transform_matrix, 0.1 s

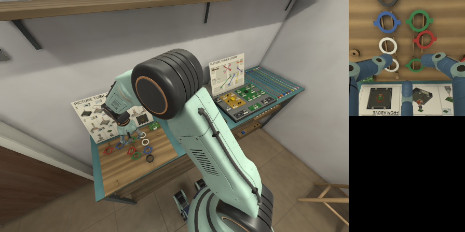R 445 233 145, 0 -1 -100, 51 86 -1, 47, tips 0 -32 146, 27 16 147, -27 16 147. Base. Camera 42 174 739, 56 -29 -77, -46 -89 0
matrix: -0.859 0.513 -0.002 0.445 0.513 0.858 -0.014 0.233 -0.006 -0.013 -1.000 0.145; gripper: 0.047; thumb: 0.000 -0.032 0.146; index: 0.027 0.016 0.147; middle: -0.027 0.016 0.147
base: 0.000 0.000 0.000

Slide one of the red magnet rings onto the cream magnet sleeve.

matrix: -0.863 0.506 0.005 0.439 0.502 0.857 -0.116 0.270 -0.063 -0.097 -0.993 0.109; gripper: 0.048; index: 0.028 0.016 0.147
